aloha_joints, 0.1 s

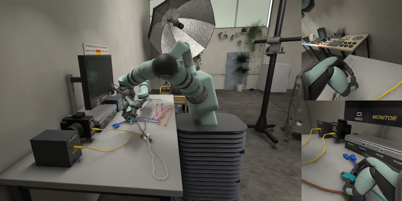R joints 117 34 -105 108 -157 43 -53, 493 132 7, -14 56 -82, 97 23 0, 6, tips 17 25 92, 15 48 94, 6 37 53. L joints 144 83 -128 118 -142 146 -36, 444 410 141, 29 41 -87, 82 -57 0, 0, tips 14 -32 90, 15 -47 92, 5 -36 63. Torso joints 131. Base. Camera 253 1079 423, 11 -96 -27, -99 -11 -2
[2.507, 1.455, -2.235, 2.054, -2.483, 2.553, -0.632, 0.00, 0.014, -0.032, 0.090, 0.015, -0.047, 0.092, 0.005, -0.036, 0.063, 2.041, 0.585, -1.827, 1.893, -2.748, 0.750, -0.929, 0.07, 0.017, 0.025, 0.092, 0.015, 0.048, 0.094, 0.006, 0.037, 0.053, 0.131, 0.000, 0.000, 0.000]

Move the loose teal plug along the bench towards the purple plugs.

[2.510, 1.455, -2.236, 2.055, -2.484, 2.555, -0.632, 0.01, 0.014, -0.031, 0.090, 0.015, -0.047, 0.092, 0.005, -0.036, 0.062, 2.090, 0.647, -1.836, 1.952, -2.713, 0.747, -0.927, 0.00, 0.017, 0.044, 0.081, 0.020, 0.028, 0.080, 0.006, 0.038, 0.052, 0.131, 0.000, 0.000, 0.000]
